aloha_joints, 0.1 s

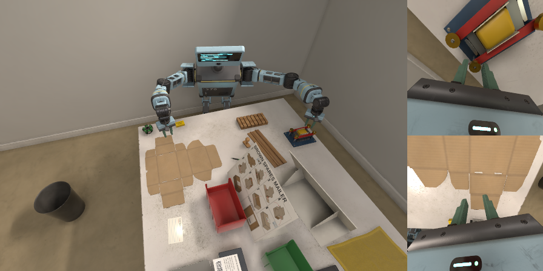R joints 145 29 -106 46 -74 97 164, 680 -338 153, 1 0 -100, 52 -85 0, 34. L joints 141 66 -104 52 94 -94 -48, 536 650 79, 0 1 -100, -56 -83 -1, 32. Torso joints 266. Base. Camera 1523 -53 1107, -66 -4 -75, -2 100 -3
[2.469, 1.149, -1.807, 0.910, 1.641, -1.648, -0.840, 0.29, 2.527, 0.509, -1.849, 0.795, -1.288, 1.692, 2.854, 0.31, 0.266, 0.000, 0.000, 0.000]

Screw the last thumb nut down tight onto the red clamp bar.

[2.449, 1.144, -1.771, 0.890, 1.631, -1.662, -0.355, 0.29, 2.527, 0.509, -1.849, 0.793, -1.288, 1.692, 2.853, 0.31, 0.266, 0.000, 0.000, 0.000]
